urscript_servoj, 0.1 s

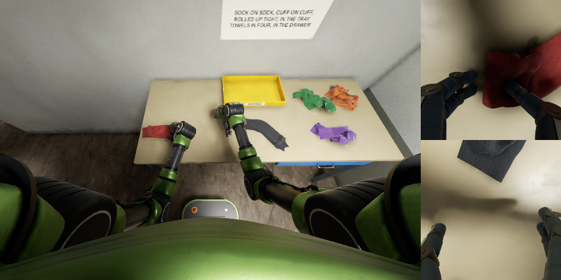R joints -14 14 86 13 -62 161, 604 -73 877, 0 0 -100, -86 -51 0, 126, tips 0 -75 145, 12 74 147, -12 74 147. L joints -16 1 95 -44 -74 -113, 531 192 846, 11 12 -99, 68 72 16, 38, tips 0 28 145, 12 -27 147, -12 -27 146. Torso joints 688. Base. Head 0 63. Camera 97 0 1674, 45 0 -89, 0 -100 0
servoj([-0.2375, 0.2528, 1.5007, 0.2189, -1.0843, 2.8044]) # right
rq_move(0) # right
set_thumb([0.000, -0.075, 0.145]) # right
set_index([0.012, 0.074, 0.147]) # right
set_middle([-0.012, 0.074, 0.147]) # right
servoj([-0.2748, 0.0221, 1.6582, -0.7745, -1.2881, -1.9797]) # left
rq_move(178) # left
set_thumb([0.000, 0.028, 0.145]) # left
set_index([0.012, -0.027, 0.147]) # left
set_middle([-0.012, -0.027, 0.146]) # left
set_torso([0.688])
set_base([0.000, 0.000, 0.0000])
set_head([0.0002, 1.0996])

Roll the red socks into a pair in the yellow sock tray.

set_thumb([0.000, -0.075, 0.146]) # right
set_middle([-0.012, 0.074, 0.146]) # right
servoj([-0.2732, 0.0242, 1.6453, -0.7725, -1.2818, -1.9761]) # left
rq_move(177) # left
set_thumb([0.000, 0.029, 0.145]) # left
set_middle([-0.012, -0.027, 0.147]) # left
set_base([0.000, 0.000, -0.0002])
set_head([0.0013, 1.0991])
